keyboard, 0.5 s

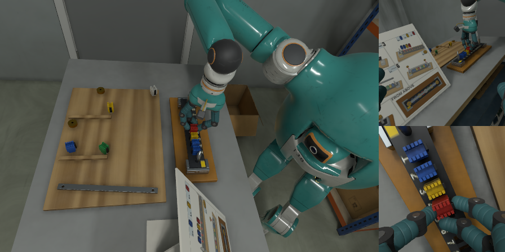R 97 519 421, -10 99 -2, -96 -9 25, 8, tips 0 -14 145, 12 19 147, -12 4 141. L 387 370 41, -80 20 56, 60 28 75, 126, tips 0 75 145, 12 -74 147, -12 -74 147. Base. Camera 1439, 12 78 62, 99 -15 0

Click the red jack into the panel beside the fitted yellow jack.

R> a1 f10 x8
